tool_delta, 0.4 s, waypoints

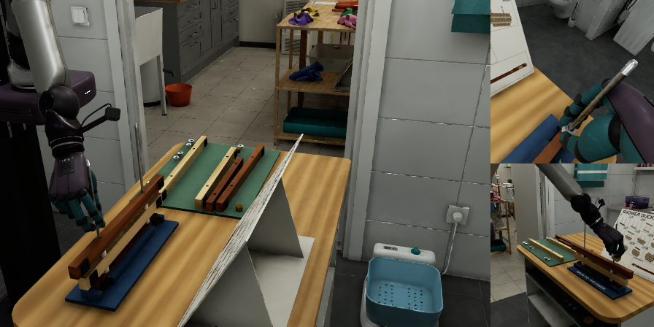R -287 528 835, 27 96 2, 6 0 -100, 7, tips 15 35 123, 24 55 125, 6 60 124, -10 43 56, -22 42 51. Base. Camera 689, 0 44 90, 100 0 0

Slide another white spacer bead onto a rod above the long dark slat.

R493500523500500500493t501511496i499496499m500491496r500499500l500500500 B500500500
